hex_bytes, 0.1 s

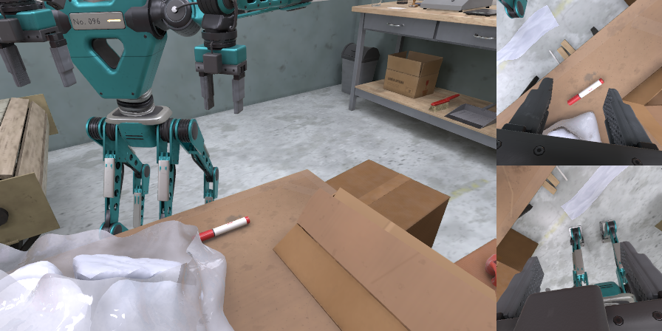R -411 167 629, 0 100 0, -99 0 15, 94. L -65 250 665, -3 100 -2, 92 2 -39, 61. Camera 498, -2 52 85, 100 4 0

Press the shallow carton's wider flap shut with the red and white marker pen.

8008008008008008000007B584D8CC8107EC8CF7B5
